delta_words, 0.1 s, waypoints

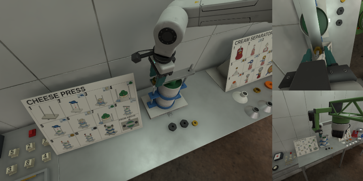R 81 411 333, -3 100 6, 35 7 -93, 44. Base. Camera 668, 0 83 56, 100 0 0

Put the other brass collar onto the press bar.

R up 40 tipaway 0 open 3 B500500500
